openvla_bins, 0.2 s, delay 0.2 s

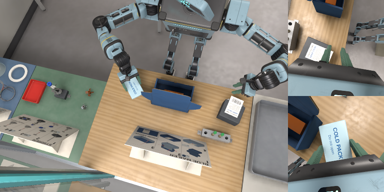R -68 -63 1337, 27 66 70, -88 46 -10, 84. L 504 -38 1208, -39 18 90, 28 -91 30, 30. Base. Camera 1337, -7 -33 -94

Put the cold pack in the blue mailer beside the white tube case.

168 127 119 125 116 96 173 128 128 128 128 128 128 70 128 128 128
